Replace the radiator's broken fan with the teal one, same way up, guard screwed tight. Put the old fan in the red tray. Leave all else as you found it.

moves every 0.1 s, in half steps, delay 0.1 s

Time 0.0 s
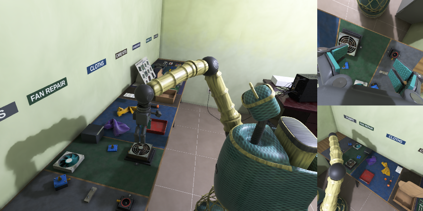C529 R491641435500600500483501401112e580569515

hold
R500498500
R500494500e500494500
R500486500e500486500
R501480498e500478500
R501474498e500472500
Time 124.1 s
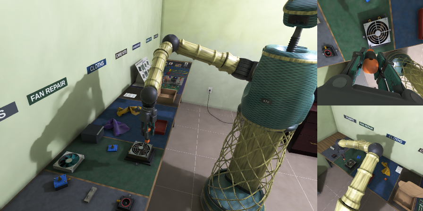C529 R496651454499600500577501564030e525548563

R501498498501604498500
R499498497500604500500e504484491
R498498499500604500500
R500498500498604499500
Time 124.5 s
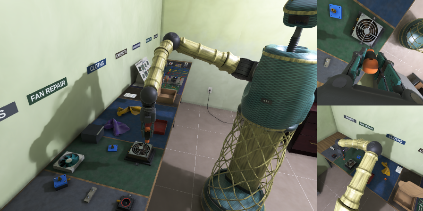C529 R496651454500600500600500491030e526545561

R500498500498604499500e504482491
R500498500500604500500
R500498500500604500500e506480487
R500498500500604500500
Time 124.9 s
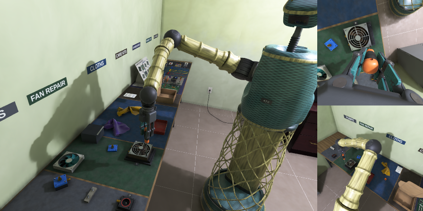C529 R495651454500600500565500424030e527541559

R501498503500604500500e506480487
R501498503500606500500
R501498503498606499500e510472485
R502498501498608499500e510474485
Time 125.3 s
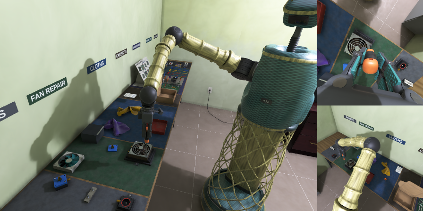C529 R495651455499600500493500400030e528536556

R504498502501610498500
R504498502501610498500e513468473
R504498500500608500500e515468474
R504498500500606500500
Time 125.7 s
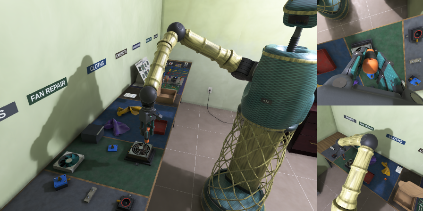C529 R495651455500600500423500437030e531529551

R503496499500572500500e512474479
R500496500500532500500
hold
hold
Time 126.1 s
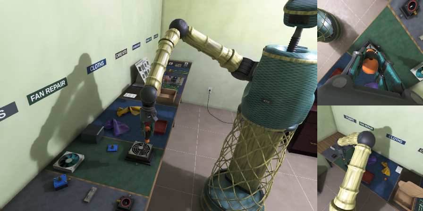C529 R496651455500600500403500475030e533524547

R503508499
R503514499500492500500
R501512498500454500500e489522510
R499506497500414500500e483534525
